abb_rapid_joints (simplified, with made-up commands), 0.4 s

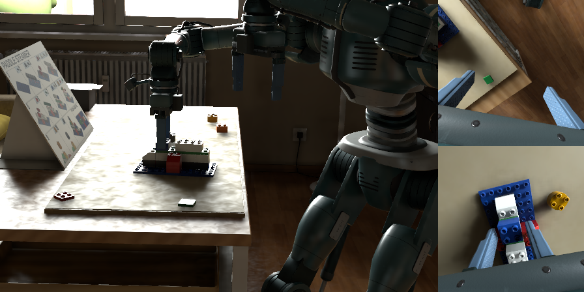R joints 76 52 -79 101 -99 90 91, 468 -253 83, 0 1 -100, -68 -73 -1, 45. L joints 101 23 -81 93 -79 102 -107, 444 57 255, 0 0 -100, 0 100 0, 110. Torso joints 382. Base. Camera 1402 1174 520, -59 -77 -25, -79 61 2
T_ROB_R: MoveAbsJ [75.6,52.3,-79.4,100.7,-98.7,90.4,90.6], v10, fine, tool0;
T_ROB_R: g_MoveTo 45.3;
T_ROB_L: MoveAbsJ [100.8,22.5,-81.1,93.2,-79.1,102.3,-107.4], v10, fine, tool0;
T_ROB_L: g_MoveTo 110.0;
Set_torso [381.9];
Set_base [0.0,0.0,0.0];

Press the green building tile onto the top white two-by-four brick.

T_ROB_R: MoveAbsJ [78.2,51.9,-79.4,100.8,-96.8,92.2,91.1], v50, fine, tool0;
